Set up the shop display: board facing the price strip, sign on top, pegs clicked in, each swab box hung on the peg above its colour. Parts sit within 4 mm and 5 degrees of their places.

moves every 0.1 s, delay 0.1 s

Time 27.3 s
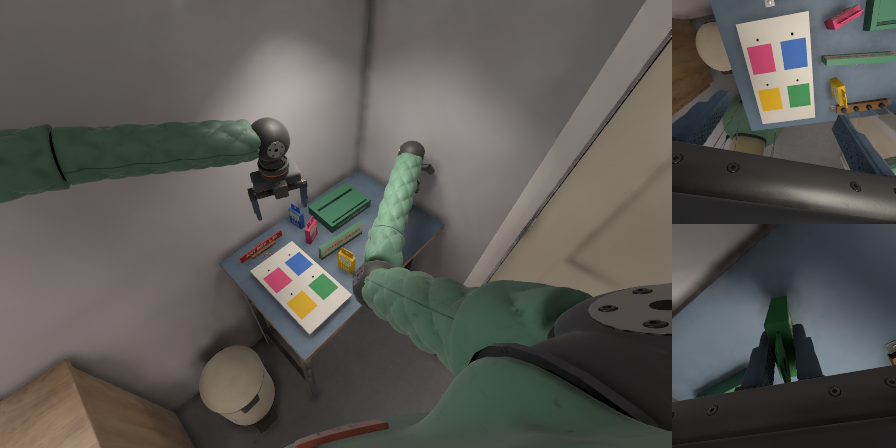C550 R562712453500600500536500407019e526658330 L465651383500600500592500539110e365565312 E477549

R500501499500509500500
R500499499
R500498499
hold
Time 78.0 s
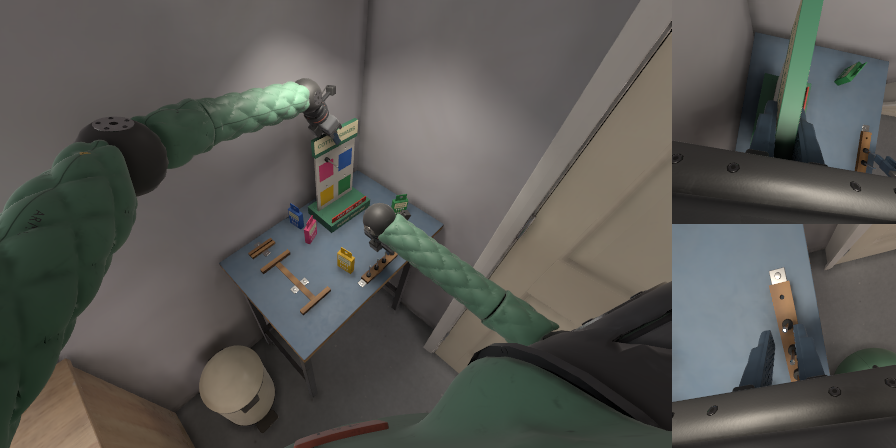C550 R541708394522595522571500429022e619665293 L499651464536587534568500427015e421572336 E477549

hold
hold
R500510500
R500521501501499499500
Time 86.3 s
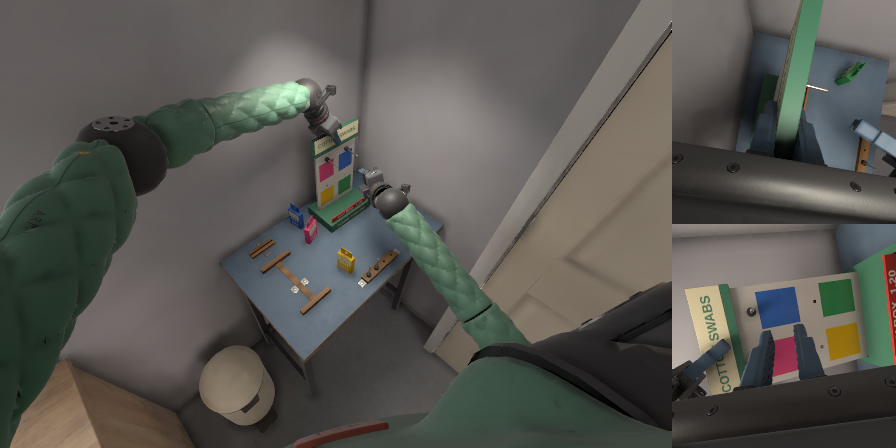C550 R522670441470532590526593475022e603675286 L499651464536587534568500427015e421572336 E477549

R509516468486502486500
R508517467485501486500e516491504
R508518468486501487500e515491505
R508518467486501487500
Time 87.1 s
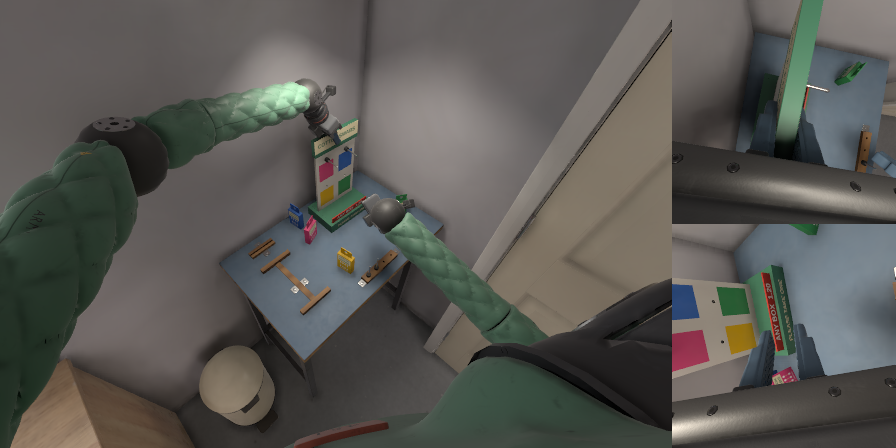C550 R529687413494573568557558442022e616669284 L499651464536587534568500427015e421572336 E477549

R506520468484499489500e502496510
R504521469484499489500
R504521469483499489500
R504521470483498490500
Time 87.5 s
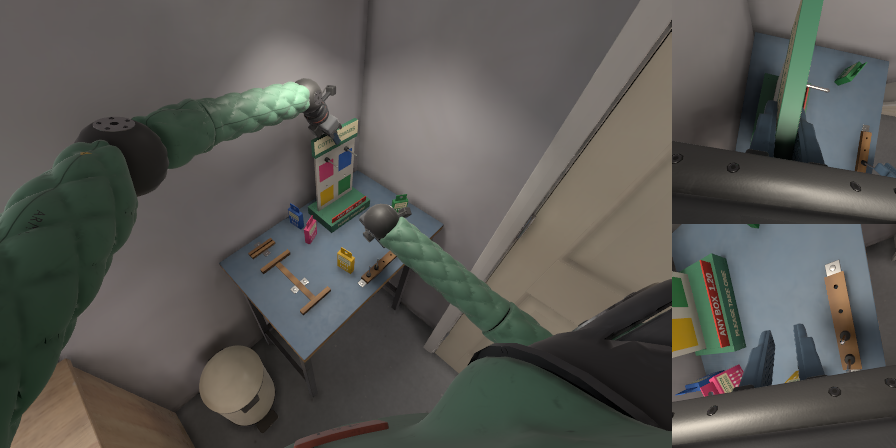C550 R532696400507587549566532432022e618668286 L499651464536587534568500427015e421572336 E477549

R503522472484498490500
R503521475484498491500
R502518482487499493500e492501511
R501513490491499495500
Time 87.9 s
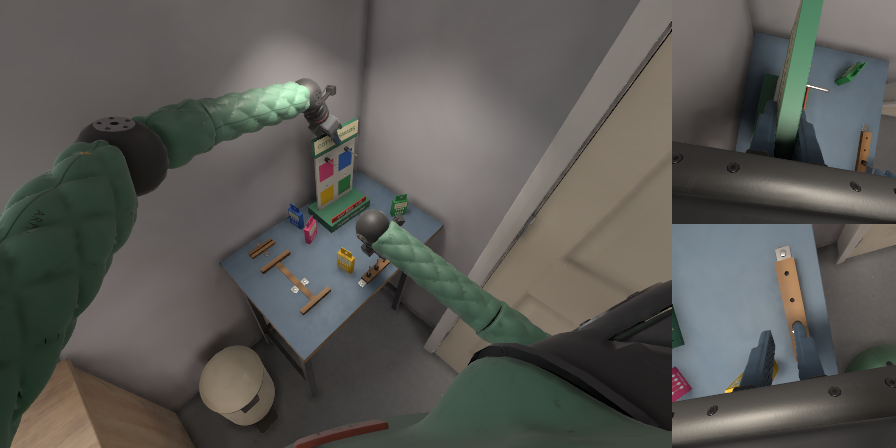C550 R534706388519594527570506429022e616668288 L499651464536587534568500427015e421572336 E477549

R500506495
hold
hold
hold
R500510501
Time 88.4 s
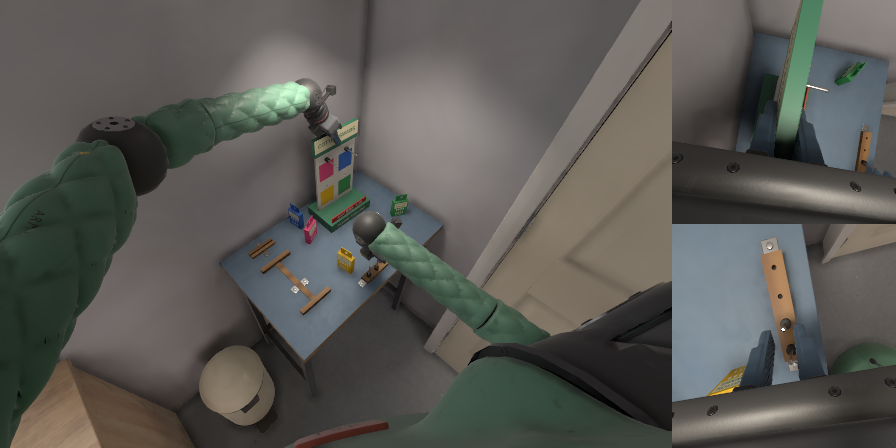C550 R534708387522595522571500430022e615668290 L499651464536587534568500427015e421572336 E477549

R500521503
R500525501
R500522500
R500520499
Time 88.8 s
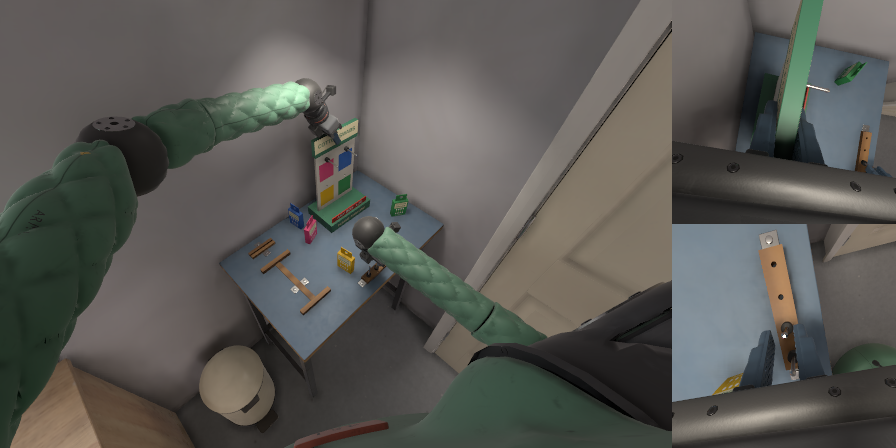C550 R534716388522595522571500429022e614669288 L499651464536587534568500427015e421572336 E477549

R500517499
R499510499e497500504
hold
hold
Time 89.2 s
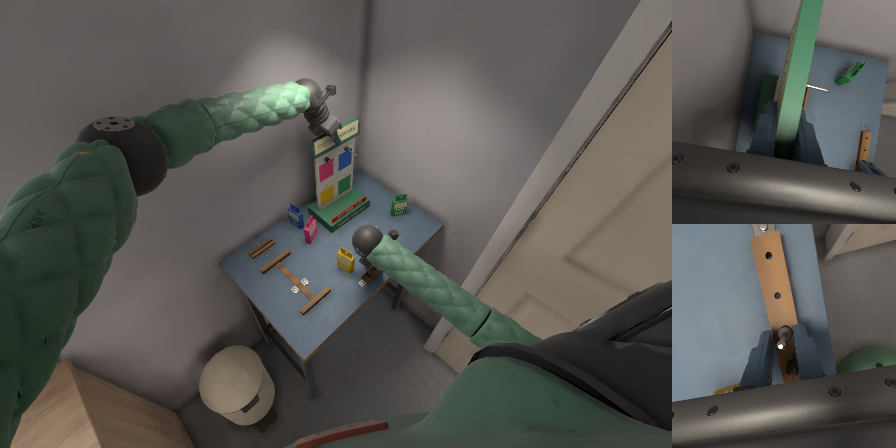C550 R534723388522595522571500429022e613670287 L499651464536587534568500427015e421572336 E477549

R500498499500500500478
hold
hold
hold
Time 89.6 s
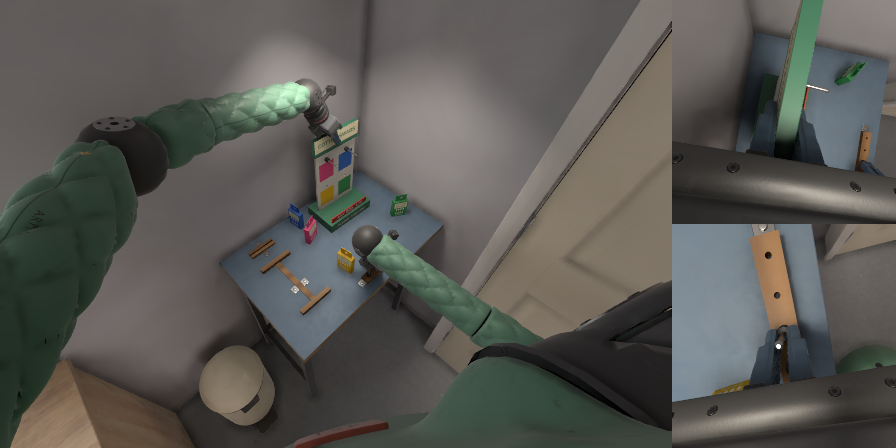C550 R534723388522595522571500429004e613670288 L499651464536587534568500427015e421572336 E477549

hold
hold
R500493500
R499486501501501501500
R499485505503502502500
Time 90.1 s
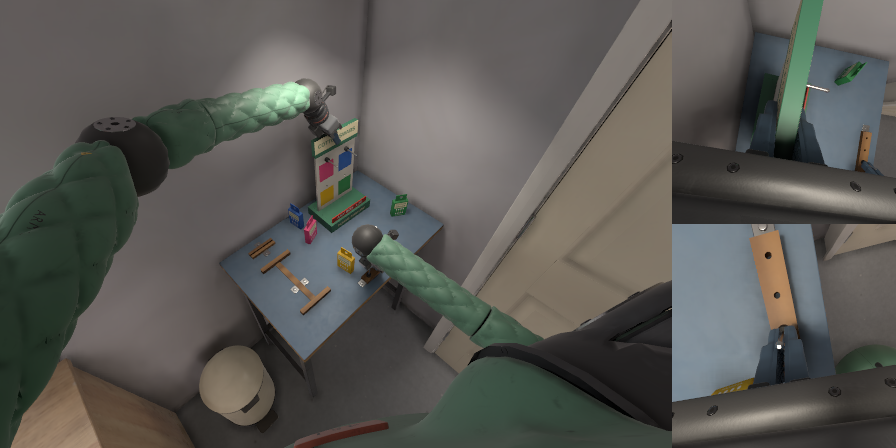C550 R534722388522595522571500429004e613670288 L499651464536587534568500427015e421572336 E477549

R497489510506504504500
R496491516508507507500
R496490522510508510500
R495490524511509511500
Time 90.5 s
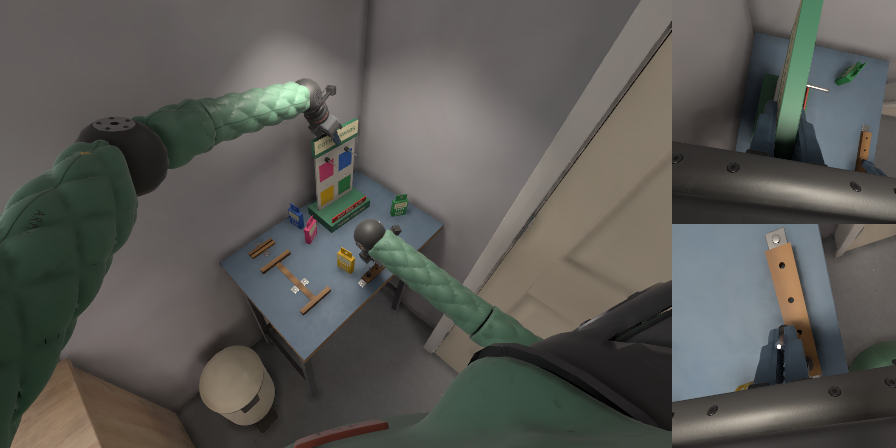C550 R533718392517594528566510425004e612670287 L499651464536587534568500427015e421572336 E477549

R495491525511509512500e490505498
R495490527511509513500e490505499
R495490527510509513500
R495490526510508513500
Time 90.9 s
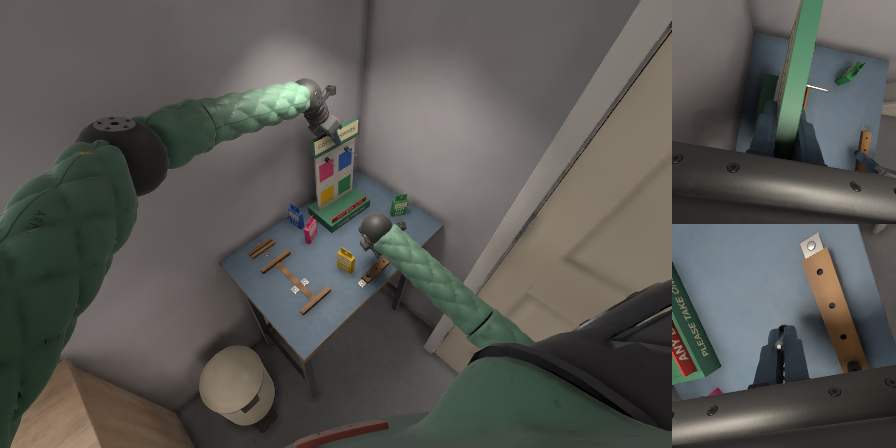C550 R532714404505591541551532421004e609673284 L499651464536587534568500427015e421572336 E477549

R496489526510508513500
R496489526509508514500
R496490526508508514500e485506502
R495489526508508515500e484505503
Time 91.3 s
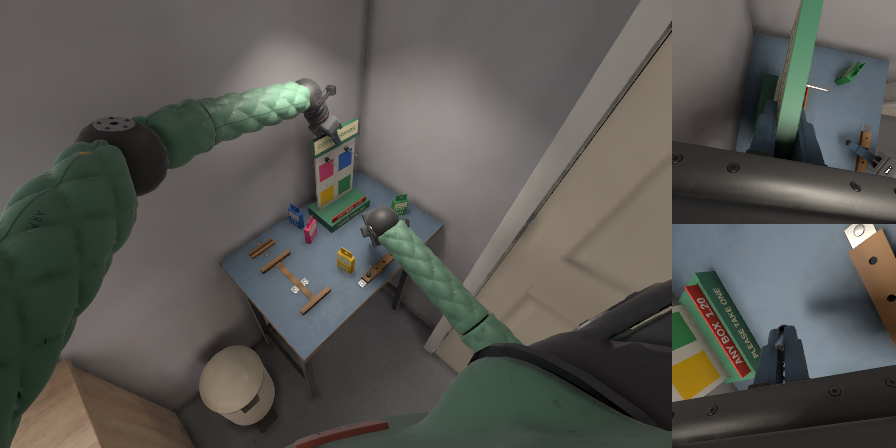C550 R530710416493585553533552421004e603676282 L499651464536587534568500427015e421572336 E477549

R495489526508507515500e483505503
R495489526508507516500e481505504
R495489525507506516500
R495488525506506516500
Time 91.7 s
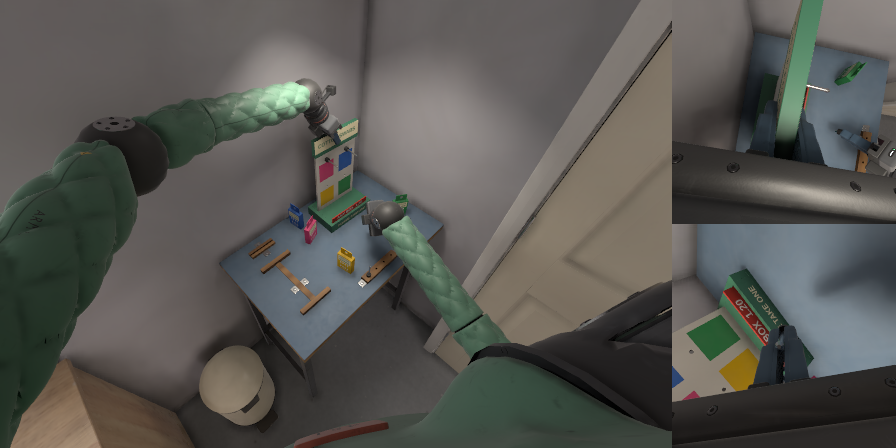C550 R528706427481575563510565425004e597678281 L499651464536587534568500427015e421572336 E477549

R495488525506506516500
R494489526506506517500
R493489526505505517500e484501513
R493489525505504517500e487500516
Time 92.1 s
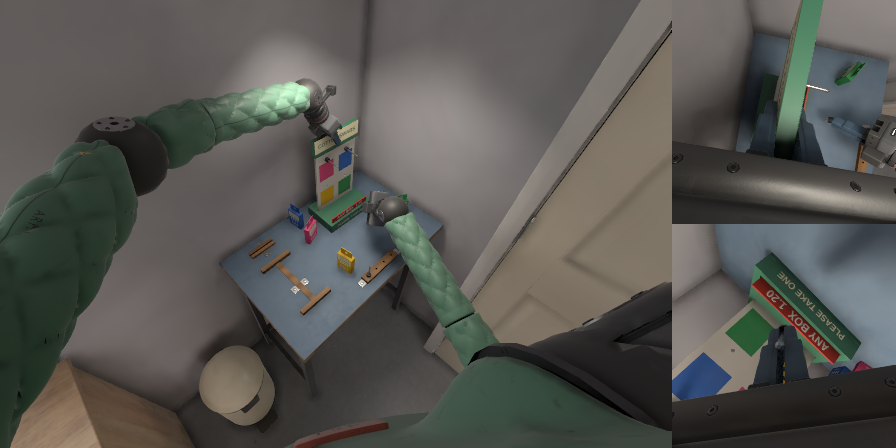C550 R525702439469563571486571431004e589680283 L499651464536587534568500427015e421572336 E477549

R493488524505504517500e487499517
R491489524504504518500
R491489524503503518500
R490491523503502518500
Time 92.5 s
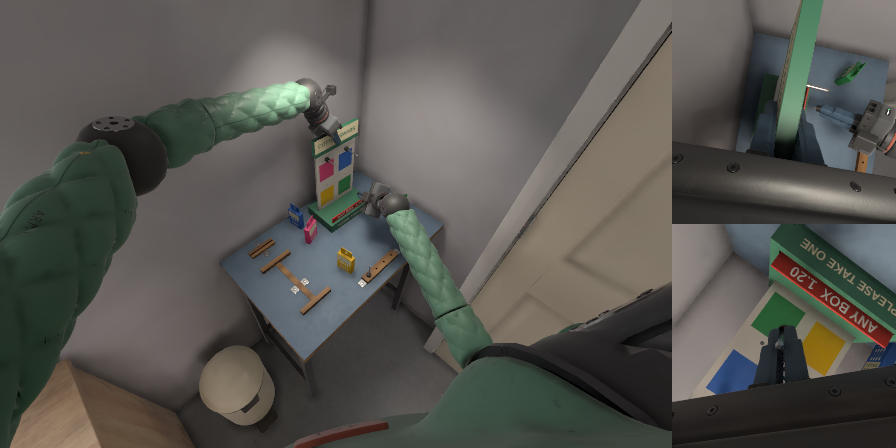C550 R522698450459549577464568437004e584680288 L499651464536587534568500427015e421572336 E477549

R488491523503502518500
R486491521503501517500
R486492518502501516500e502490526
R488494515502501512500e503491524
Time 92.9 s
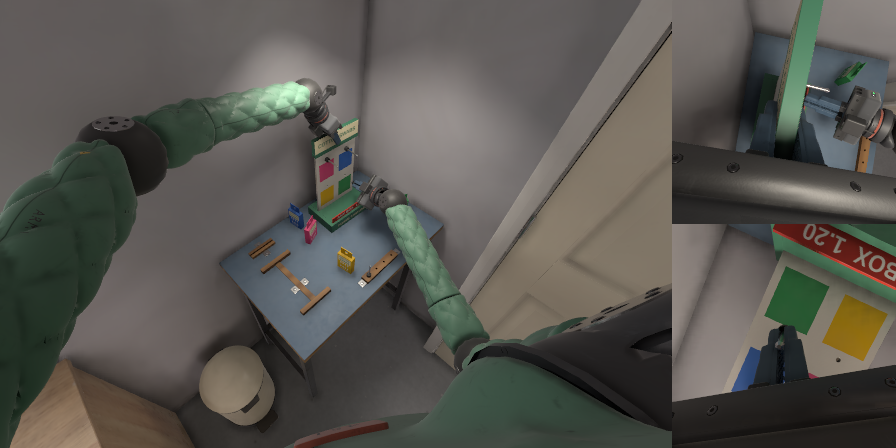C550 R517694461450534580445558440004e581678295 L499651464536587534568500427015e421572336 E477549

R490496511501500508500e501492521
R494498504500500504500
R498498500
hold
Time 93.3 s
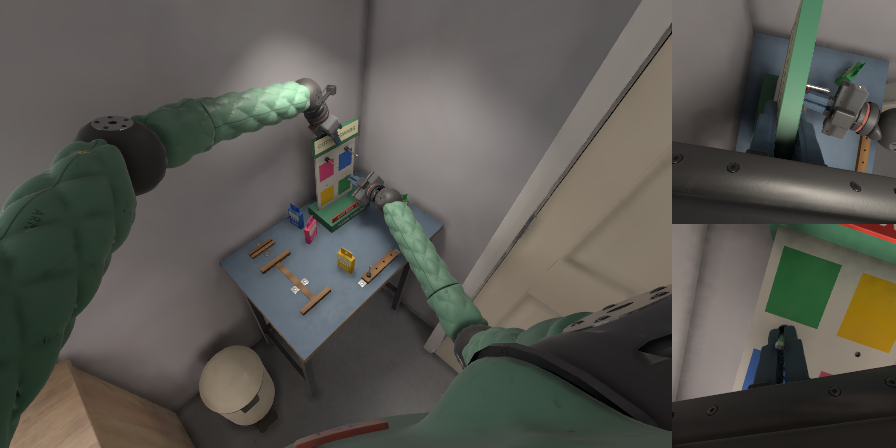C550 R513693466446526580437551442004e582676300 L499651464536587534568500427015e421572336 E477549

R499497499
hold
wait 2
R498497498
hold
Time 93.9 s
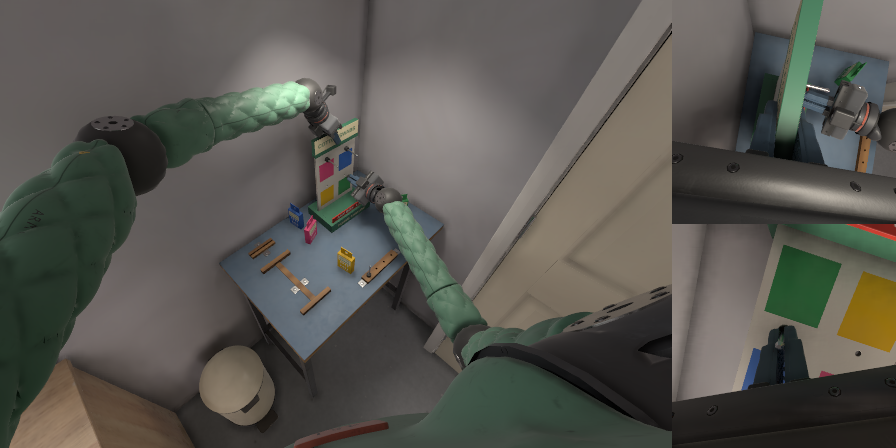C550 R513693466446526580437551442004e581676300 L499651464536587534568500427015e421572336 E477549

hold
hold
R497499500
R495499500
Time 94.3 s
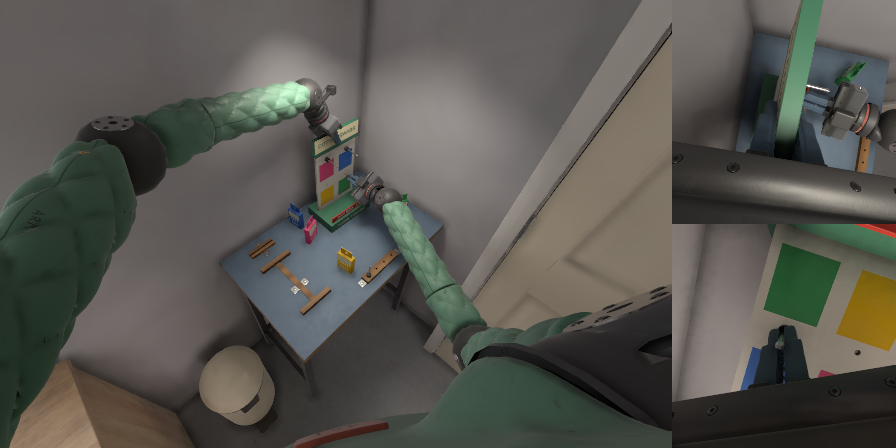C550 R513693466446526580437551442004e581676300 L499651464536587534568500427015e421572336 E477549

R495498502
R494498504
R494498505
R493499505
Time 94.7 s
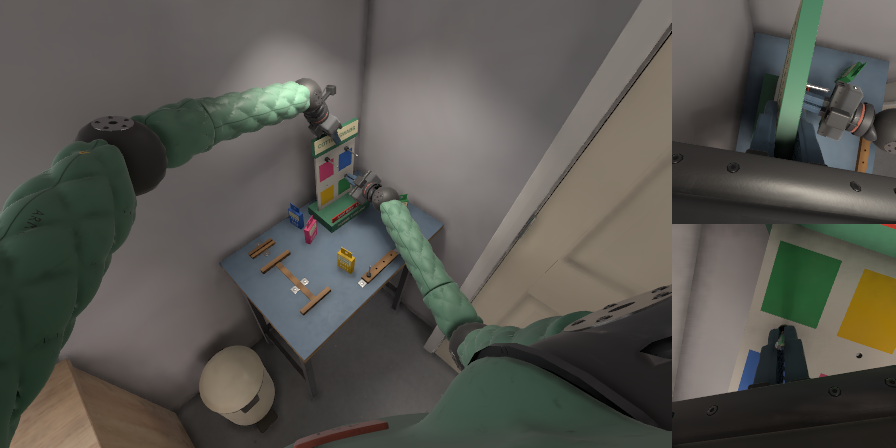C550 R511693467447526580437551442004e579676302 L499651464536587534568500427015e421572336 E477549

R492499507
R491499508
R492499508
R494499506
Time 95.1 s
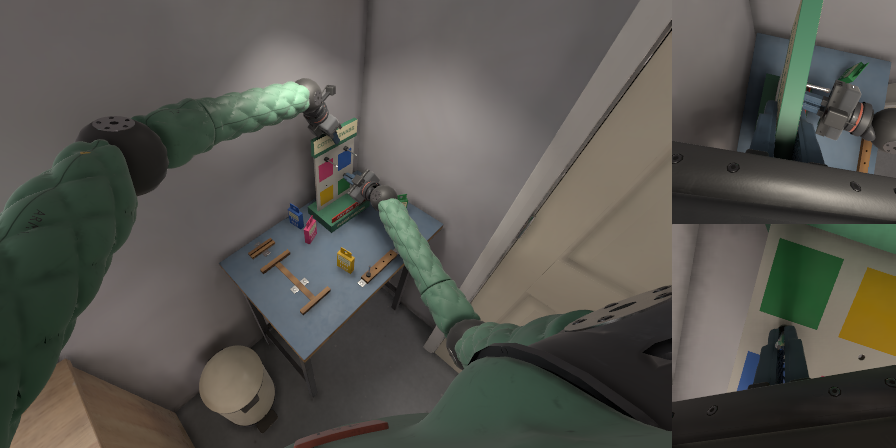C550 R509693469446526580437551441004e578676304 L499651465535587535568501427015e421572336 E477549

R496499503501500500500
R498498500
R500498498
R500498496
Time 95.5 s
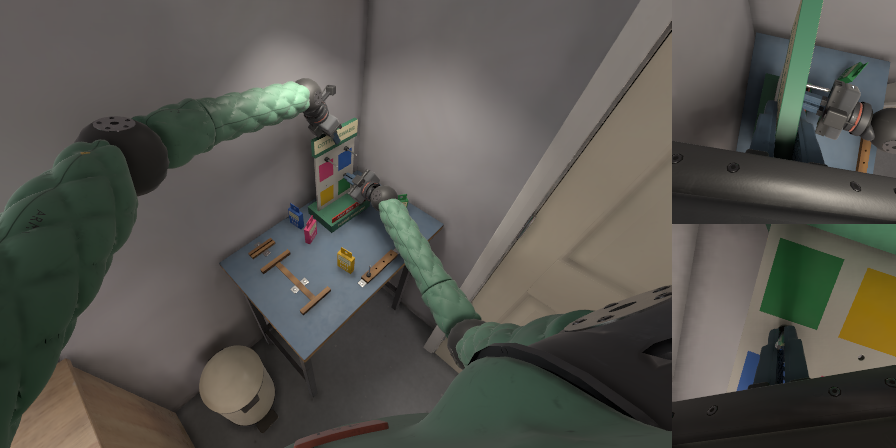C550 R510693469446525580437551442004e578675304 L499651464536587534568500427015e421572336 E477549

R500498496
hold
hold
R500498497500500500518
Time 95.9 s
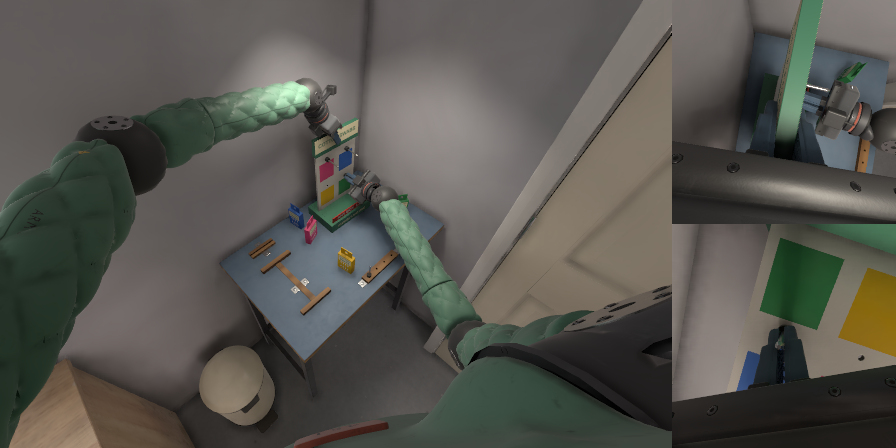C550 R510693468446525581437551442004e579676302 L500651463536587534568500427015e421572336 E477549

hold
hold
R500498497
R499498498
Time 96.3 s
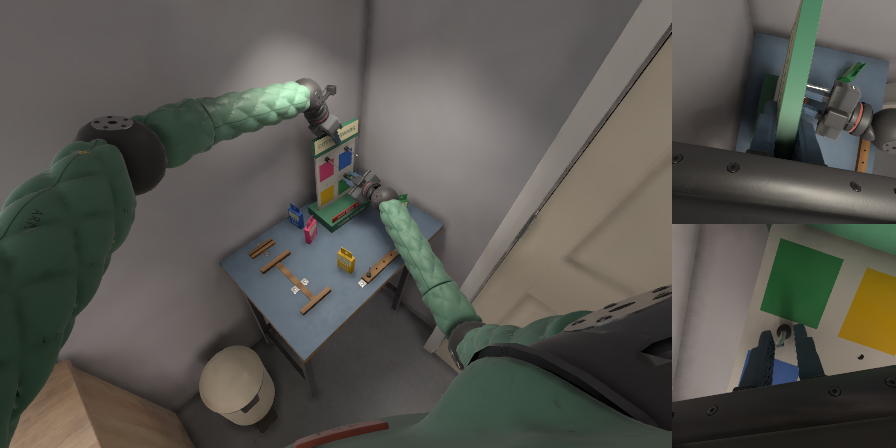C550 R511693468446525581437551442022e579676302 L499651464536587534568500427015e421572336 E477549

hold
R503497493
R510494483
R515492476499499500500
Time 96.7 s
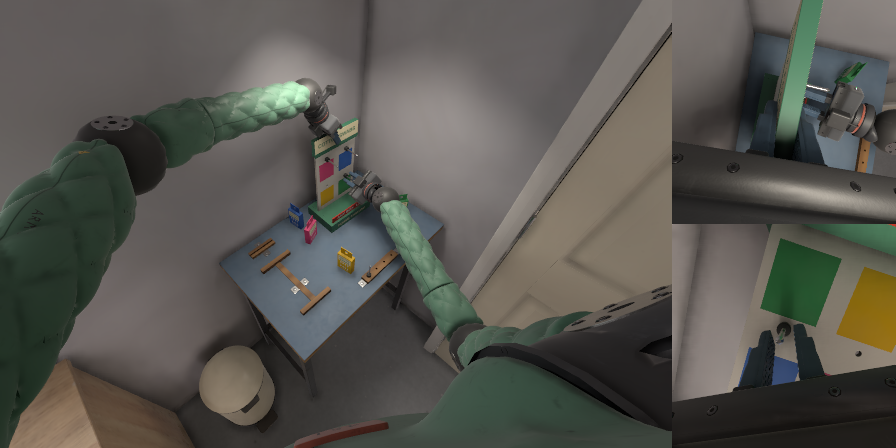C550 R512693466446525581437551442022e579676301 L499651464536587534568500427015e421572336 E477549

R516492473497499498500
R515495470493498496500e511503484
R514498463489497494500e514502483
R514500457486496492500
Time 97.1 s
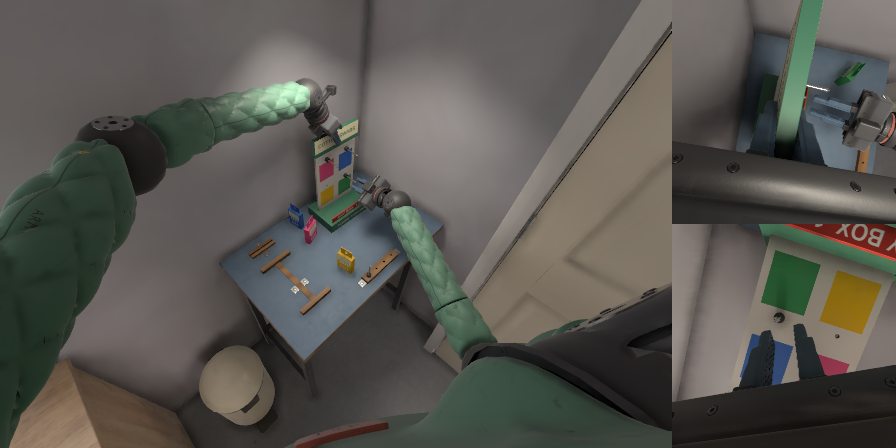C550 R519691454446533577440549437022e584679291 L499651464536587534568500427015e421572336 E477549

R511503452484495490500
R509505450484495490500
R508507449484496490500e522497487
R507508447484495490500
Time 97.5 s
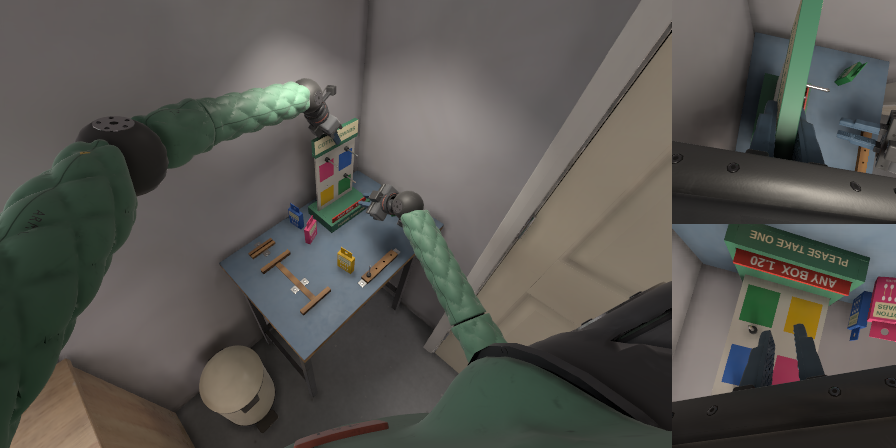C550 R524693433448557563451541423022e592680281 L499651464536587534568500427015e421572336 E477549

R505509447484495491500
R504510447483495490500
R502511448483495490500e518494496
R502512448483495490500e518493497
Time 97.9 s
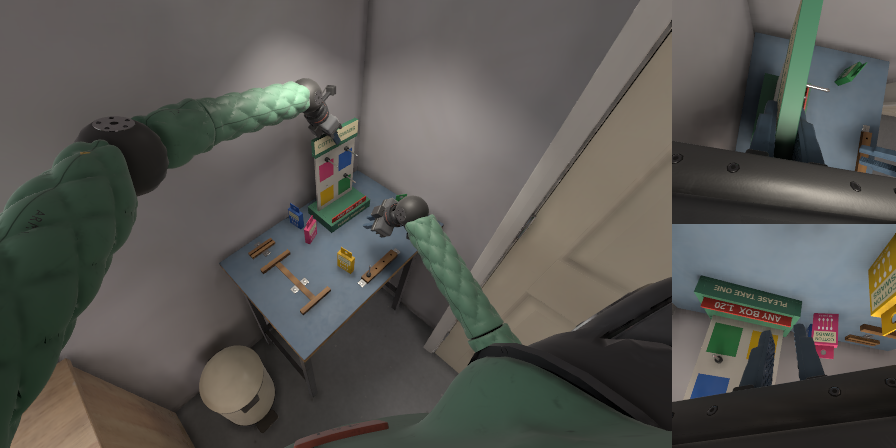C550 R526697411454577544461527412022e602678274 L499651464536587534568500427015e421572336 E477549

R502514447483495491500e515494497
R501514450484495491500e511495499
R501516452484495491500e509496501
R500515461486496492500
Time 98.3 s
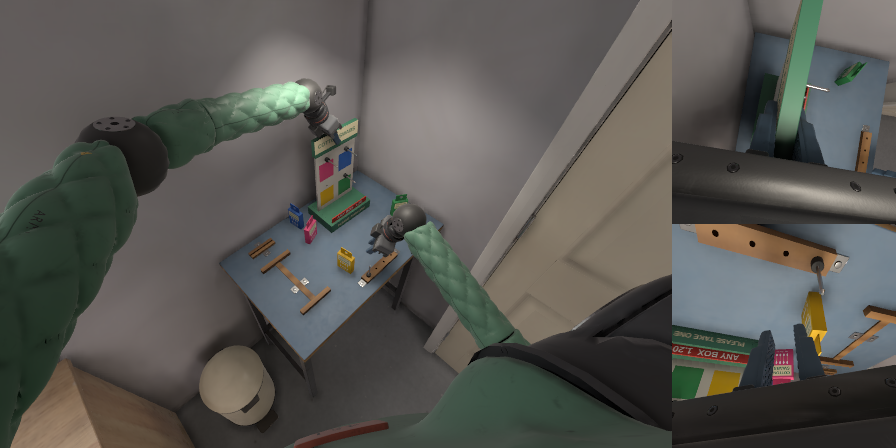C550 R527703390464591521470510405022e609676270 L499651464536587534568500427015e421572336 E477549

R500514474490497494500
R500510486494498496500
R500504495
hold
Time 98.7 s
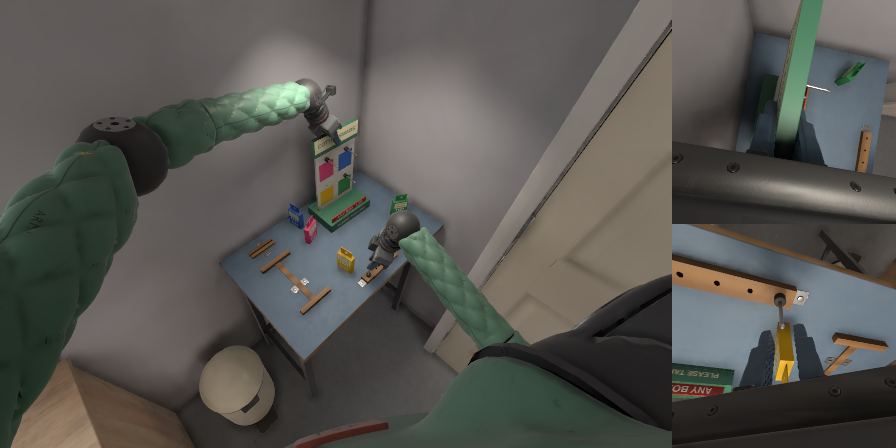C550 R528709380470595509474501403022e611675270 L499651464536587534568500427015e421572336 E477549

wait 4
R500499499
hold
hold
hold
R501510501
R502520502
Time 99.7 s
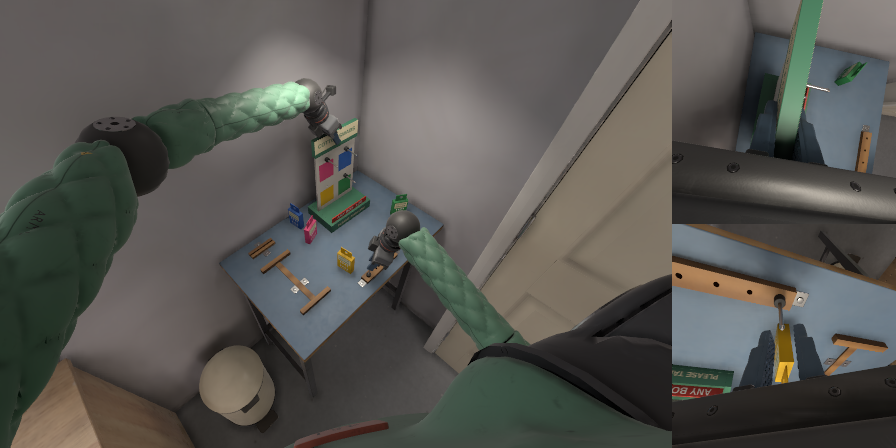C550 R528709380470595508474500403022e611675270 L499651464536587534568500427015e421572336 E477549

R501524500
R500522499500500499500
R499520499
R499516500e497501504
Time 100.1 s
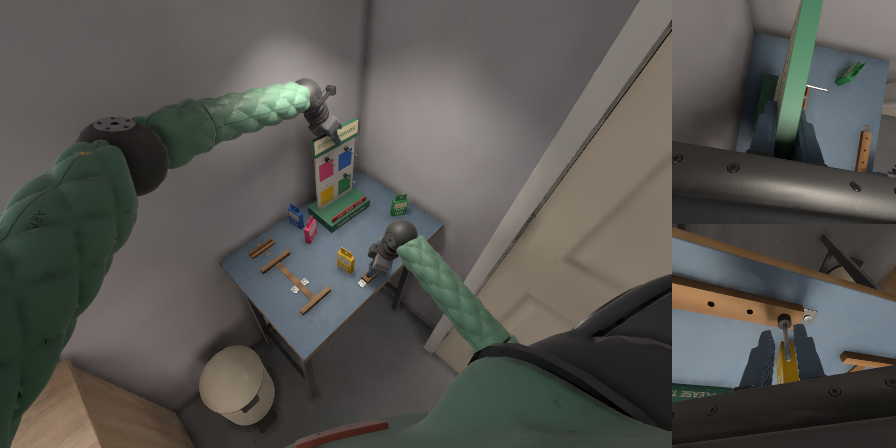C550 R529720381471595508474500403022e609676268 L499651464536587534568500427015e421572336 E477549

R500509499
hold
hold
R499498499500500500478
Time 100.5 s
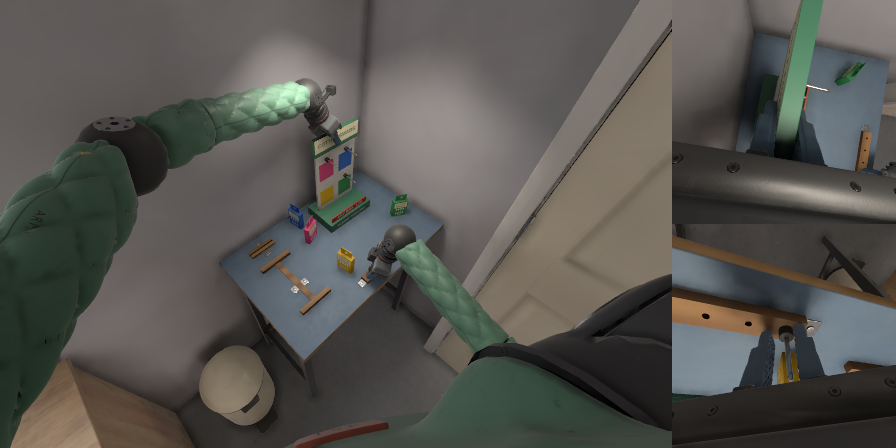C550 R529723381471595508474500403022e609676268 L499651464536587534568500427015e421572336 E477549

hold
hold
hold
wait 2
R499492500501499500500
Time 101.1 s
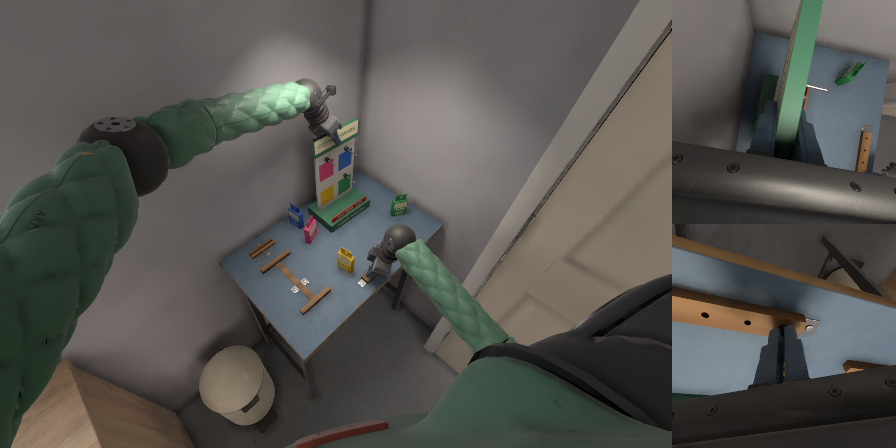C550 R529723381471595508474500403004e609676268 L499651464536587534568500427015e421572337 E477549

R499484501502498501500
R498481506505496504500
R497483511507493507500
R495484517510490508500
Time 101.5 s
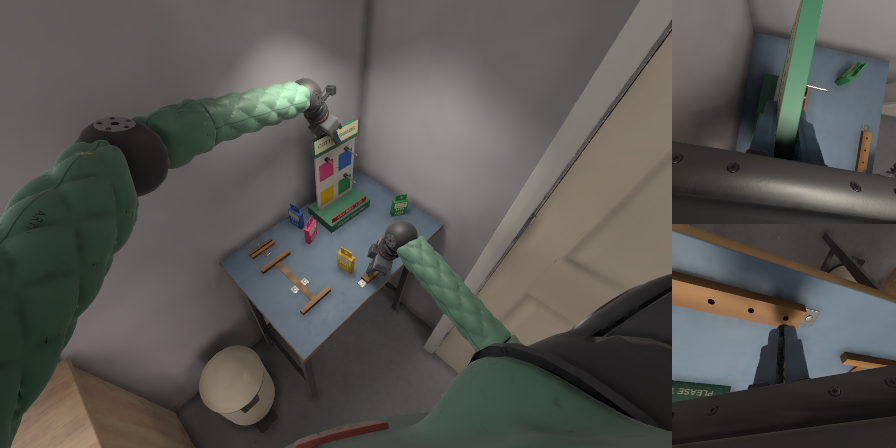C550 R528718382469594510477503403004e611675268 L499651464536587534568500427015e421572336 E477549

R494485522511489508500
R493487525512489508500
R493488525513489509500
R493488525514489509500
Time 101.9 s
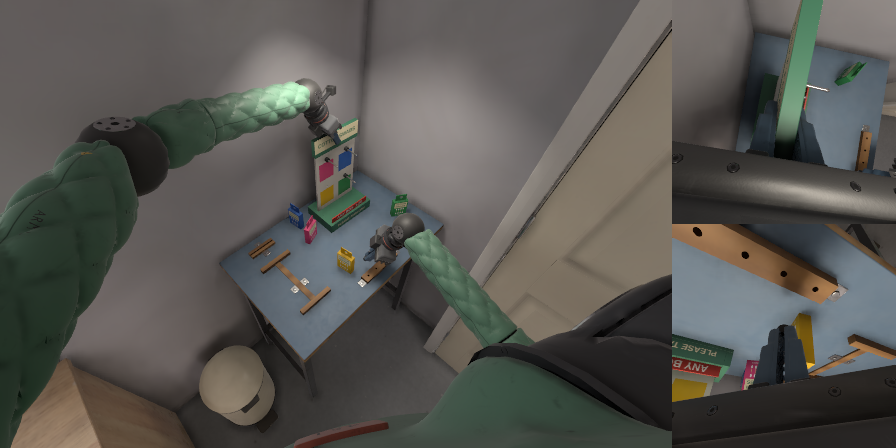C550 R526713391455588518492516402004e613673272 L499651464536587534568500427015e421572336 E477549

R493488526514490508500e501496516
R492489526514490507500
R492489526515490507500
R491490526515491507500
